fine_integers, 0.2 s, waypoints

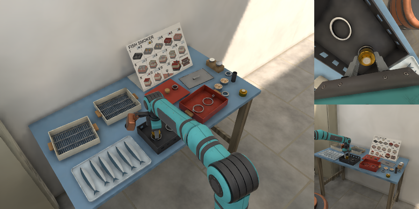R 686 47 849, 0 0 -100, -97 25 0, 44. Base. Camera -123 334 1933, 66 -24 -72, -38 -92 -3
68610,4744,84865,19223,-24834,-69,4445,0,0,0

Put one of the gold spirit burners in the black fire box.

68595,4762,83440,19241,-24853,-71,3446,0,0,0
